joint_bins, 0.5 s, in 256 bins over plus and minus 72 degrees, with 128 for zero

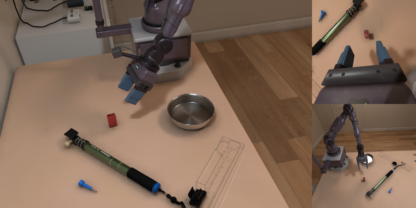R joints -32 44 -44 135 -83 11 -18, 292 -158 123, 11 -64 -76, -98 -18 0, 60. Camera 1048 -197 730, -74 12 -66, 20 98 -4

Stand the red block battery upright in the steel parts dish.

153 137 145 124 67 144 184 163
